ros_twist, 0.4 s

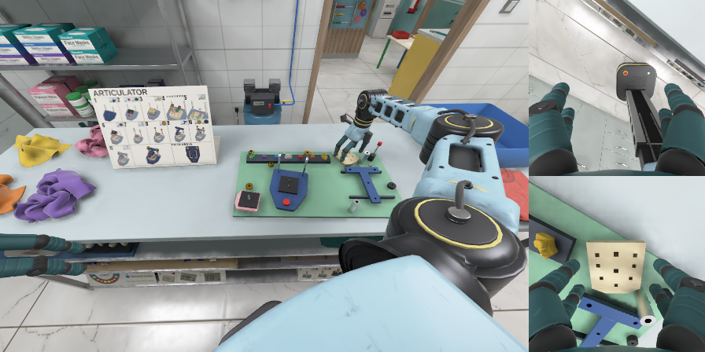R 406 -648 51, 0 0 -100, -7 -100 0, 89, tips 18 -53 131, 19 53 131, -19 52 131, -19 -52 131. L 350 216 275, 0 0 -100, 0 -100 0, 112, tips 19 66 131, 19 -66 131, -19 -66 131, -19 66 131. Base. Head -33 50. Camera 117 -44 574, 54 -35 -76, -55 -84 0

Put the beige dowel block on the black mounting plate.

right_twist: {linear: {x: 0.002, y: 0.001, z: -0.022}, angular: {x: 0.00, y: 0.00, z: -0.02}}
right_gripper: {position: 0.089}
right_thumb: {thumb_x: 0.000, thumb_y: 0.000, thumb_z: 0.000}
right_index: {index_x: 0.000, index_y: 0.000, index_z: 0.000}
right_middle: {middle_x: 0.000, middle_y: 0.000, middle_z: 0.000}
right_ring: {ring_x: 0.000, ring_y: 0.000, ring_z: 0.000}
left_twist: {linear: {x: 0.000, y: 0.000, z: 0.000}, angular: {x: 0.00, y: 0.00, z: 0.00}}
left_gripper: {position: 0.112}
left_thumb: {thumb_x: 0.000, thumb_y: 0.000, thumb_z: 0.000}
left_index: {index_x: 0.000, index_y: 0.000, index_z: 0.000}
left_middle: {middle_x: 0.000, middle_y: 0.000, middle_z: 0.000}
left_ring: {ring_x: 0.000, ring_y: 0.000, ring_z: 0.000}
cmd_vel: {linear: {x: 0.000, y: 0.000}, angular: {z: 0.000}}
head: {pan: 0.00, tilt: 0.00}
